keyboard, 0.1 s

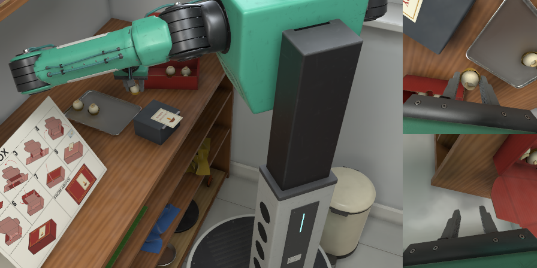R 81 1024 1618, -36 65 67, -89 -4 -44, 38. L -237 1078 1363, 1 96 26, -100 0 4, 39. Base. Camera 1999, 0 69 72, 100 1 0

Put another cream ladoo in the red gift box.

L> d12 r1 w19 x1
